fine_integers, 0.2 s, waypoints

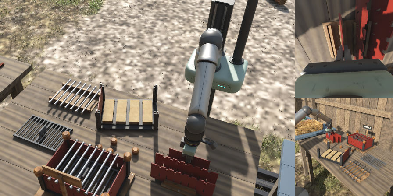R 684 86 82, 0 0 -100, 100 0 0, 3. Base. Camera 1513 185 1189, -69 -25 -68, -37 93 3
68437,8642,8221,-22181,-22232,-77,282,0,0,0

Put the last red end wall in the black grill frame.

68439,8592,9871,-22200,-22224,-88,0,1,-5,0
